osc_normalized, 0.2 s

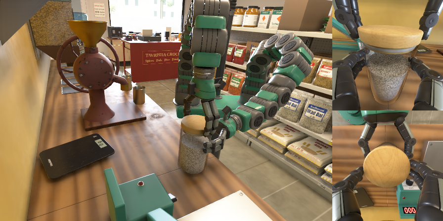R 680 -271 177, 0 0 -100, 88 47 0, 96, tips 0 -59 145, 12 53 147, -12 53 147. L 676 -264 117, 47 -88 -11, -88 -47 0, 91, tips 0 56 146, 12 -52 147, -12 -52 147. Camera 1201 -388 465, -90 3 -43, 2 100 4

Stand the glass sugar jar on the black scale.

[0.000, 0.000, 0.000, 0.000, 0.000, 0.000, -0.55, 0.000, -0.014, 0.000, 0.000, 0.013, 0.001, 0.000, 0.013, 0.001, 0.000, 0.000, 0.000, 0.000, 0.000, 0.000, -0.21, 0.000, 0.000, 0.000, 0.000, 0.000, 0.000, 0.000, 0.000, 0.000]
